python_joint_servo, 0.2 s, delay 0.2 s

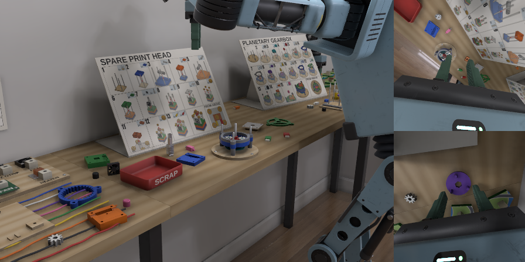R joints 93 59 -88 46 -87 75 81, 516 -618 44, 1 0 -100, 100 -7 1, 55. L joints 122 71 -83 114 -78 106 -101, 405 369 301, 0 0 -100, 57 -82 0, 33. Torso joints 465. Base. Camera -399 1289 429, 63 -72 -30, -75 -66 0
right.servo_j([1.616, 1.031, -1.543, 0.811, -1.522, 1.305, 1.413])
right.gripper.move(0.055)
left.servo_j([2.132, 1.235, -1.450, 1.986, -1.361, 1.844, -1.755])
left.gripper.move(0.033)
torso.move(0.465)
base.move(0.000, 0.000, 0.000)

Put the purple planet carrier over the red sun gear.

right.servo_j([1.603, 1.026, -1.542, 0.801, -1.519, 1.291, 1.408])
